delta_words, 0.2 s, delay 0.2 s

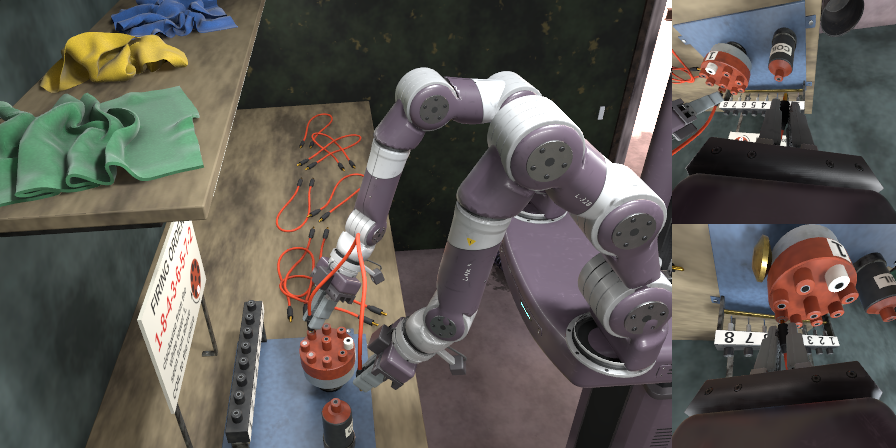R -97 851 851, -52 80 -32, 53 0 -85, 14. L 3 774 635, -55 81 18, -31 0 -95, 14. Base. Camera 1831, -3 58 81, 100 6 0

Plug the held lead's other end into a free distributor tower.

R right 1 down 18 tipaway 1 cw 1 tipright 1 close 13 L right 1 up 1 close 13 B500500500
